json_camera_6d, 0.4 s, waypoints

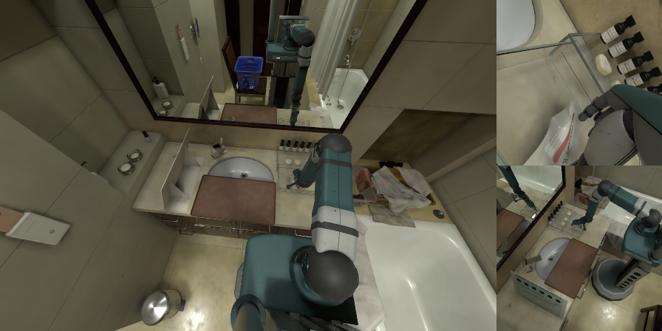R 320 101 1094, 23 55 81, -4 -82 57, 53, tips 14 0 125, 15 93 126, 6 44 74. Base. Head 8 55. Camera 1756, 0 -58 -82
{"arm": {"position": [0.320, 0.101, 1.094], "rotation": [-0.974, 0.157, 0.165, -0.036, -0.823, 0.567], "gripper": 0.053, "thumb": [0.014, 0.000, 0.125], "index": [0.015, 0.093, 0.126], "middle": [0.006, 0.044, 0.074]}, "base": [0.000, 0.000, 0.000], "head": [0.140, 0.959]}

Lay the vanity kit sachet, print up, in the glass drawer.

{"arm": {"position": [0.320, 0.107, 1.098], "rotation": [-0.974, 0.156, 0.166, -0.033, -0.817, 0.575], "gripper": 0.070, "thumb": [0.017, -0.009, 0.124], "index": [0.017, 0.104, 0.124], "middle": [0.006, 0.044, 0.074]}, "base": [0.000, 0.000, 0.000], "head": [0.140, 0.957]}
